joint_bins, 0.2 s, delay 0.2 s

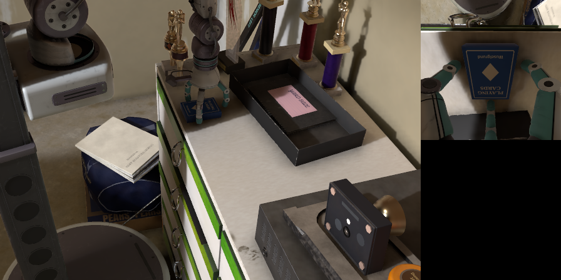R joints 2 63 113 4 -51, 388 -10 18, 0 0 -100, 66 75 0, 98, tips 0 -55 123, 48 28 124, -48 28 123. Torso joints 684. Camera -130 -925 801, 39 66 -65, 87 -48 3

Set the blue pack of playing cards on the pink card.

128 128 128 128 128 178 128 128 128 126 127 128 131 126 128 128
